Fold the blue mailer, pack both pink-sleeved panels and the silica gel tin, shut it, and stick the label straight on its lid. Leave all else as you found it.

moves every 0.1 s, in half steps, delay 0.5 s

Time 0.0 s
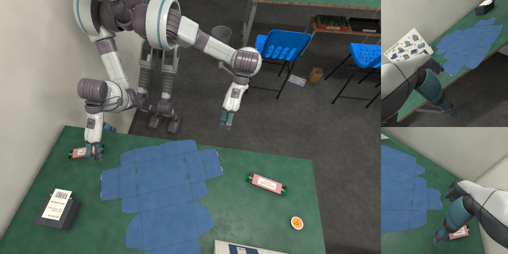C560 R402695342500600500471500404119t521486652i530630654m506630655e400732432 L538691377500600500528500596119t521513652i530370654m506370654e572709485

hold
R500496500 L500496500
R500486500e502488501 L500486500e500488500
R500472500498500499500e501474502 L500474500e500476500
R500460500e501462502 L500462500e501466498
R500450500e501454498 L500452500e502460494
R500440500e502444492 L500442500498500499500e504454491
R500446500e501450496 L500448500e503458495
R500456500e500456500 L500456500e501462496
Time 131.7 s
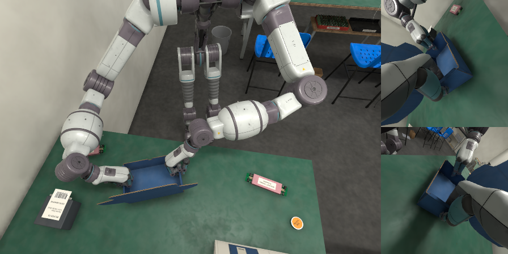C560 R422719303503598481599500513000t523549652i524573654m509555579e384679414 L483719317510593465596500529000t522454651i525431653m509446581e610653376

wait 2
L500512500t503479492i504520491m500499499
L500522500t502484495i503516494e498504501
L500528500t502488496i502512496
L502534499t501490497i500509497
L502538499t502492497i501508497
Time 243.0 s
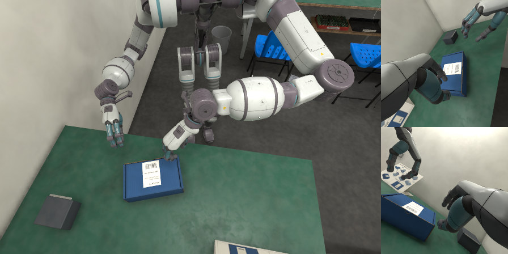C560 R419691343518570430517428433043t522526653i530589654m506590655e411699507 L483685332501600500576500565031t521468653i530416655m506417654e616630370

hold
hold
hold
hold
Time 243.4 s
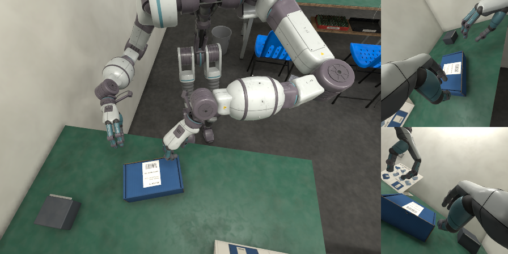C560 R419690343518570430517428433043t522526653i530589654m506590655e411699507 L483685332501600500576500565031t521468653i530416655m506417654e616630370

hold
hold
hold
hold
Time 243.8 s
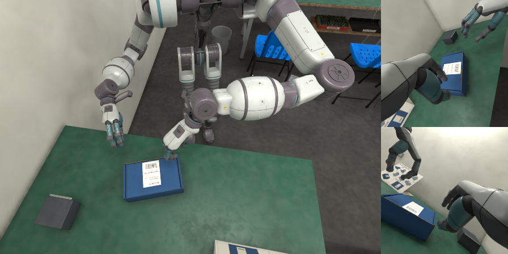C560 R419690343518570430517428433043t522526653i530589654m506590655e411699507 L483685332501600500576500565031t521468653i530416655m506417654e616630370

hold
hold
hold
hold
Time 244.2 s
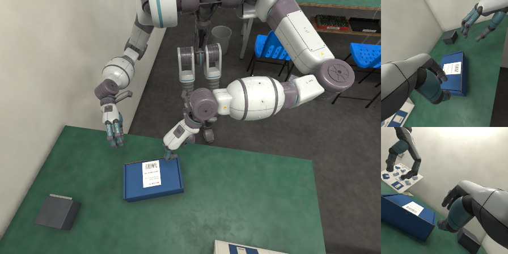C560 R419690343518570430517428433043t522526653i530589654m506590655e411699507 L483685332501600500576500564031t521468653i530416655m506417654e616630370

done
